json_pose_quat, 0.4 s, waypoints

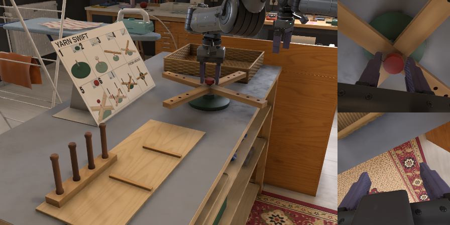R 299 -400 145, 0 0 -100, 0 -100 0, 94. L 378 30 91, -1 0 -100, 90 43 -1, 44. Base. Camera -276 1023 503, 59 -69 -42, -76 -65 0
{"right": {"position": [0.299, -0.400, 0.145], "rotation": [0.000, 1.000, 0.000, 0.000], "gripper": 0.094}, "left": {"position": [0.378, 0.030, 0.091], "rotation": [0.002, -0.532, -0.847, 0.003], "gripper": 0.044}, "base": [0.000, 0.000, 0.000]}

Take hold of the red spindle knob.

{"right": {"position": [0.300, -0.400, 0.145]}, "left": {"position": [0.378, 0.029, 0.092], "rotation": [0.000, -0.084, -0.996, -0.002]}}
